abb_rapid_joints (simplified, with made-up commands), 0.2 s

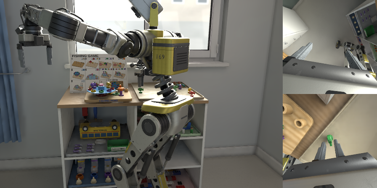R joints 68 71 -85 109 -101 78 26, 388 -337 826, 0 0 -100, 22 -98 0, 27. L joints 30 105 -16 108 107 -100 13, 310 465 1060, 0 0 -100, 0 -100 0, 110. Torso joints 385. Base. Camera -706 1015 1197, 61 -76 -24, -78 -63 1
T_ROB_R: MoveAbsJ [68.1,71.4,-84.5,109.2,-101.5,77.8,25.8], v10, fine, tool0;
T_ROB_R: g_MoveTo 26.7;
T_ROB_L: MoveAbsJ [30.1,105.1,-15.6,107.6,107.4,-100.3,13.2], v10, fine, tool0;
T_ROB_L: g_MoveTo 110.0;
Set_torso [385.3];
Set_base [0.0,0.0,0.0];

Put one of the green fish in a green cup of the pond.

T_ROB_R: MoveAbsJ [68.1,71.3,-84.5,109.0,-101.6,77.7,25.7], v10, fine, tool0;
Set_base [-0.3,-0.1,0.0];
